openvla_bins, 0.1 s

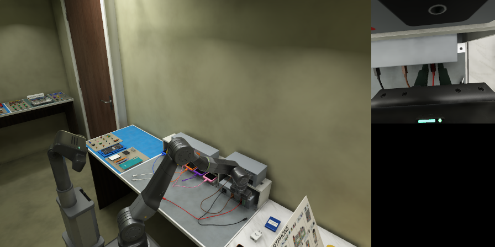R 321 452 1324, 17 79 59, 72 31 -62, 21. Base. Camera 1013, 1 -90 -43

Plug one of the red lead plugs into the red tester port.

128 128 128 128 128 128 57 128 128 128
